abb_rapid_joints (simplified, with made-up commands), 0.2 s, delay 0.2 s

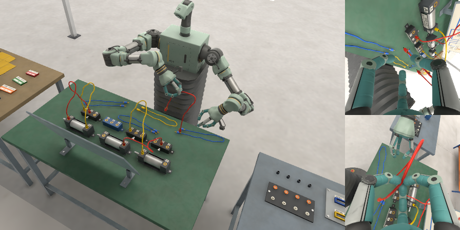R joints 93 15 -74 112 -111 72 -95, 411 152 374, 6 70 -71, 100 -9 0, 6, tips 0 -12 132, 8 6 132, -9 7 131. L joints 19 49 9 119 139 -130 -108, 403 306 219, 20 -58 -79, 95 -8 31, 40, tips 0 29 147, 24 -14 147, -24 -14 146. Torso joints 436. Base. Camera 1346 515 1234, -65 -27 -71, -44 90 6
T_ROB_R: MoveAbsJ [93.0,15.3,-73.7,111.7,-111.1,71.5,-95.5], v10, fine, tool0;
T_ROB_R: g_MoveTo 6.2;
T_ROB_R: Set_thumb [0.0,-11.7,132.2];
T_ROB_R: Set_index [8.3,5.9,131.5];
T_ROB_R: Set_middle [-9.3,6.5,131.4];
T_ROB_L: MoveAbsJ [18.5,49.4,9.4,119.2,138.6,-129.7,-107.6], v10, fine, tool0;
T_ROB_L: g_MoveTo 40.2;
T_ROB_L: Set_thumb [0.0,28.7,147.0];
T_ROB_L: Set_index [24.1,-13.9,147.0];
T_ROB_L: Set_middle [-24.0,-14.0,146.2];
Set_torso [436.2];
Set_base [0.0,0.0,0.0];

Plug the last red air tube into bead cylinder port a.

T_ROB_R: MoveAbsJ [85.8,16.3,-78.7,115.1,-119.1,67.1,-92.6], v200, fine, tool0;
T_ROB_R: g_MoveTo 0.0;
T_ROB_R: Set_thumb [0.0,-8.4,129.9];
T_ROB_R: Set_index [4.6,2.9,129.0];
T_ROB_R: Set_middle [-5.4,3.6,128.4];
T_ROB_L: MoveAbsJ [10.4,34.9,11.3,120.1,126.3,-134.3,-112.8], v300, fine, tool0;
T_ROB_L: g_MoveTo 40.9;
T_ROB_L: Set_thumb [0.0,28.5,147.0];
T_ROB_L: Set_index [24.4,-14.1,147.1];
T_ROB_L: Set_middle [-24.3,-14.3,146.3];
Set_base [0.0,-0.1,0.0];
